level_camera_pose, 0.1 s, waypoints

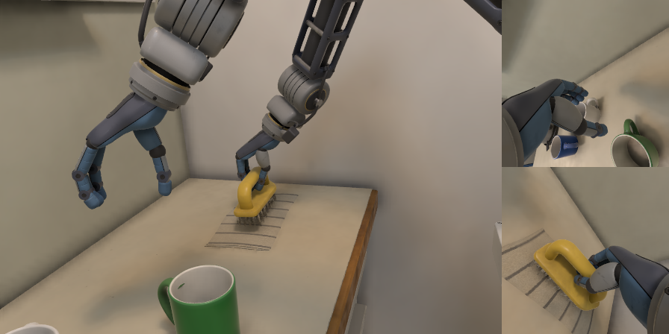R -19 300 775, 0 100 0, -96 0 28, 0, tips 12 33 103, 17 46 104, 4 41 102, -11 42 101. L -155 165 447, 0 100 0, 100 0 7, 61, tips 13 -2 105, 17 -77 105, 3 -76 105, -10 -77 102. Camera 374, -3 32 95, 100 9 0
R495575444500600500404500528000t500500500i500500500m500500500r500500500 L461541362500600500600500507061t500500500i500500500m500500500r500500500

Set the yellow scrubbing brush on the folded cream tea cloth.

R495577444t500513495i500490496r501497499 L461541362500600500600500507062
